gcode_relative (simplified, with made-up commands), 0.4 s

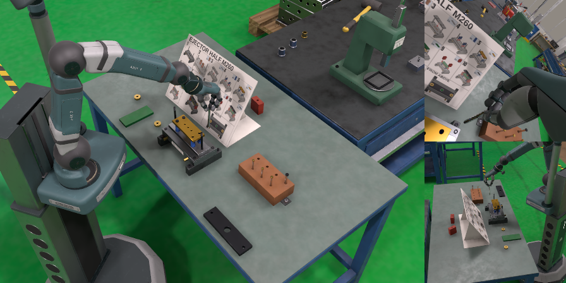R 388 369 271, 1 1 -100, 68 73 2, 5, tips 15 37 125, 24 57 125, 7 58 126. Base. Camera 809 -815 1411, -23 65 -72, 95 32 -1

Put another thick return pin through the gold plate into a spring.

G91 G1 X-31.4 Y-4.5 Z-23.4 A0.2 B0.2 C2.2 S0.0
M100 (thumb) 1.2 -0.9 0.5
M100 (middle) -0.7 -1.2 0.0
